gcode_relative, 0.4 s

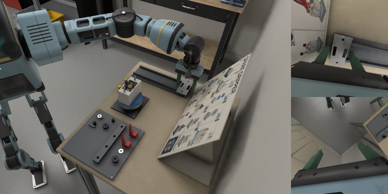R 429 -55 1186, 0 0 -100, 0 100 0, 110. L 388 765 883, 0 0 -100, -84 -54 0, 62. Base. Camera 904 254 1554, -59 34 -74, 47 88 3

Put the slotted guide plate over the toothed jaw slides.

T2 G91 G1 X0.0 Y0.0 Z0.0 A0.0 B0.0 C0.0 S38.6
